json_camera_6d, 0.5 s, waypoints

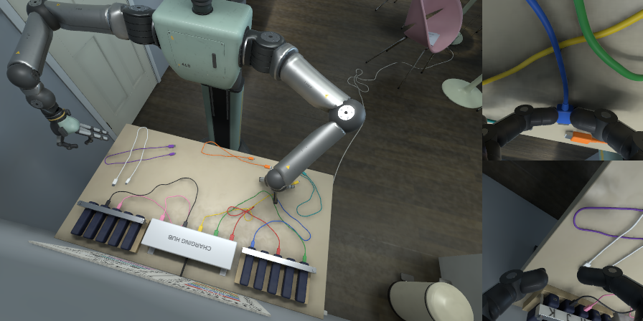R -671 -63 933, 6 65 76, 90 -36 24, 26, tips 0 -23 129, 23 101 130, 0 21 130, -23 103 129. L 151 93 1042, 7 6 100, -99 -7 7, 10, tips 0 16 129, 23 -94 137, 0 -12 130, -23 -86 142. Base. Camera 966, 5 -46 -89
{"right": {"position": [-0.671, -0.063, 0.933], "rotation": [-0.426, -0.671, 0.607, 0.903, -0.360, 0.235], "gripper": 0.026, "thumb": [0.000, -0.023, 0.129], "index": [0.023, 0.101, 0.130], "middle": [0.000, 0.021, 0.130], "ring": [-0.023, 0.103, 0.129]}, "left": {"position": [0.151, 0.093, 1.042], "rotation": [-0.076, 0.996, -0.055, -0.995, -0.072, 0.072], "gripper": 0.010, "thumb": [0.000, 0.016, 0.129], "index": [0.023, -0.094, 0.137], "middle": [0.000, -0.012, 0.130], "ring": [-0.023, -0.086, 0.142]}, "base": [0.000, 0.000, 0.000]}

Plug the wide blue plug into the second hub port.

{"right": {"position": [-0.671, -0.062, 0.932], "rotation": [-0.425, -0.671, 0.608, 0.903, -0.360, 0.235], "gripper": 0.025, "thumb": [0.000, -0.023, 0.129], "index": [0.023, 0.103, 0.130], "middle": [0.000, 0.021, 0.131], "ring": [-0.023, 0.103, 0.129]}, "left": {"position": [0.150, 0.092, 1.040], "rotation": [-0.080, 0.995, -0.053, -0.995, -0.077, 0.064], "gripper": 0.000, "thumb": [0.000, -0.004, 0.116], "index": [0.023, -0.103, 0.129], "middle": [0.000, 0.015, 0.110], "ring": [-0.023, -0.095, 0.135]}, "base": [0.000, 0.000, 0.000]}
